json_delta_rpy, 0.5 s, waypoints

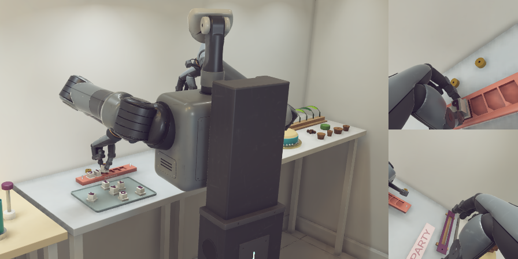R 493 -227 321, 0 0 -100, 100 0 0, 96, tips 17 -13 122, 29 106 124, 6 107 125, -18 107 121. L 649 48 49, -8 11 -99, -92 -39 3, 8, tips 17 -28 123, 25 -61 124, 6 -45 63, -14 -42 56. Base. Camera -1021 824 763, 78 -56 -29, -57 -82 4

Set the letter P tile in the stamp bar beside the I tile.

{"right": {"position": {"x": -0.1, "y": 0.0, "z": -0.1}}, "left": {"position": {"x": 1.8, "y": -0.7, "z": -7.4}, "rotation": {"roll": -0.7, "pitch": -0.8, "yaw": -0.3}, "grip": 0.00, "thumb": {"thumb_x": 4.4, "thumb_y": -18.4, "thumb_z": -5.2}, "index": {"index_x": -1.4, "index_y": 17.6, "index_z": -7.3}, "middle": {"middle_x": 0.0, "middle_y": 0.9, "middle_z": -0.1}, "ring": {"ring_x": 0.1, "ring_y": 0.0, "ring_z": -0.1}}, "base": {"forward": 0.0, "left": 0.0, "turn_left": -0.1}}
